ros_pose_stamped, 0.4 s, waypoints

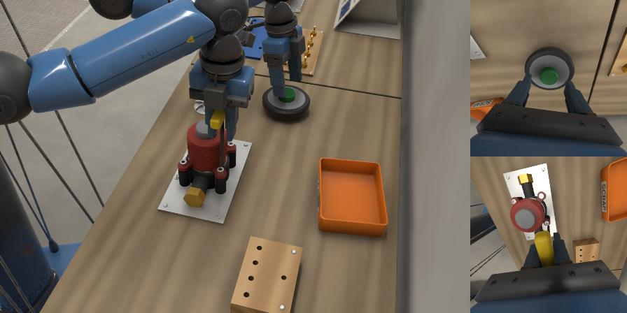R 454 104 170, 0 -1 -100, 99 11 0, 22. L 489 412 75, 21 -5 -98, 21 98 0, 66. Base. Camera 692 -474 711, -25 67 -70, 93 36 2
right_pose: {position: {x: 0.4539, y: 0.1043, z: 0.1702}, orientation: {x: 0.668, y: 0.744, z: -0.003, w: 0.001}}
right_gripper: {position: 0.0215}
left_pose: {position: {x: 0.4890, y: 0.4123, z: 0.0746}, orientation: {x: 0.107, y: 0.988, z: -0.013, w: 0.107}}
left_gripper: {position: 0.0660}
base: {forward: 0.0000, left: 0.0000, turn_left: 0.000}

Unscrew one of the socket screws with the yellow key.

right_pose: {position: {x: 0.4486, y: 0.1088, z: 0.1719}, orientation: {x: 0.668, y: 0.744, z: -0.002, w: 0.000}}
right_gripper: {position: 0.0000}
left_pose: {position: {x: 0.4884, y: 0.4117, z: 0.0931}, orientation: {x: 0.106, y: 0.988, z: -0.013, w: 0.107}}
